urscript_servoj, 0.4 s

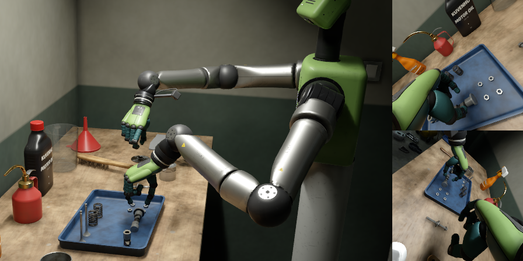R joints 82 6 -82 61 103 -62 -44, 593 125 132, 4 1 -100, -4 100 1, 17, tips 17 25 106, 17 69 107, 6 44 74, -10 40 66, -22 39 59. L joints 21 62 -25 120 36 -78 54, 500 354 69, 1 0 -100, -97 -26 -1, 19, tips 15 -23 124, 15 -70 126, 6 -43 74, -10 -40 66, -21 -39 60. Camera 47 1506 686, 24 -92 -31, -96 -27 5
servoj([1.4329, 0.0979, -1.4309, 1.0668, 1.7929, -1.0798, -0.7639]) # right
rq_move(210) # right
set_thumb([0.017, 0.025, 0.106]) # right
set_index([0.017, 0.069, 0.107]) # right
set_middle([0.006, 0.044, 0.074]) # right
set_ring([-0.010, 0.040, 0.066]) # right
set_little([-0.022, 0.039, 0.059]) # right
servoj([0.3587, 1.0817, -0.4321, 2.0924, 0.6348, -1.3659, 0.9399]) # left
rq_move(205) # left
set_thumb([0.015, -0.023, 0.124]) # left
set_index([0.015, -0.070, 0.126]) # left
set_middle([0.006, -0.043, 0.074]) # left
set_ring([-0.010, -0.040, 0.066]) # left
set_little([-0.021, -0.039, 0.060]) # left

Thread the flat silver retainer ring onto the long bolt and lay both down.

set_thumb([0.017, 0.025, 0.107]) # right
set_index([0.018, 0.069, 0.107]) # right
set_middle([0.007, 0.044, 0.074]) # right
set_ring([-0.010, 0.041, 0.065]) # right
set_little([-0.021, 0.039, 0.059]) # right
servoj([0.3526, 1.0797, -0.4343, 2.0887, 0.6286, -1.3587, 0.9408]) # left
set_thumb([0.015, -0.022, 0.124]) # left
set_little([-0.021, -0.040, 0.059]) # left
